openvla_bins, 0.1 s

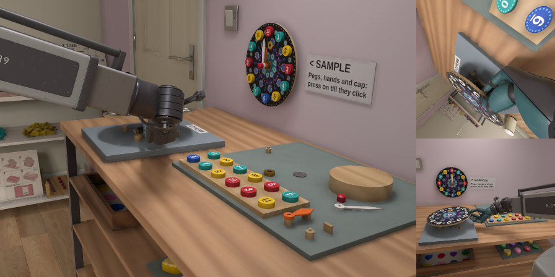R -123 -56 1107, -32 -42 85, 10 88 47, 0, tips 17 40 122, 22 55 121, 5 53 123, -11 50 117, -28 53 106. Base. Camera 350, 2 -96 -27

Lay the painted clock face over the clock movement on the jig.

128 131 129 124 129 127 0 128 128 128 128 128 128 128 128 128 128 128 128 128 128 128 128 128 128
